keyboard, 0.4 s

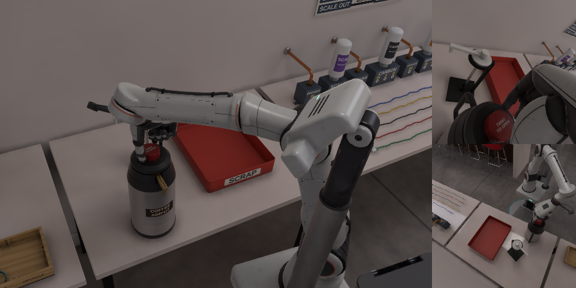R -139 870 927, -1 100 -1, 31 1 95, 41, tips 21 24 176, 21 109 178, 9 62 105, -14 57 94, -31 56 84. Base. Camera 1986, 5 67 74, 100 -7 0

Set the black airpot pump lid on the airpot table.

> f1 w1 e22 x1
